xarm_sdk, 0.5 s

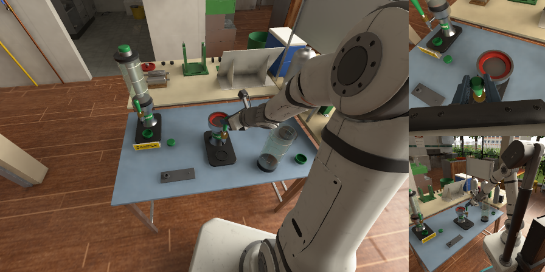R 527 220 1035, 44 62 -65, 81 -58 0, 24. Base. Camera -2 170 1544, 63 17 -76, 26 -96 0
arm.set_servo_cartesian([527.1, 220.0, 1035.1, -179.9, -49.6, 54.4])
arm.set_gripper_position(185)
base.move(0.0, 0.0, 0.0)

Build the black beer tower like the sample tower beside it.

arm.set_servo_cartesian([527.1, 219.2, 1025.2, -179.9, -49.6, 54.4])
arm.set_gripper_position(0)
base.move(0.2, 0.0, 0.0)
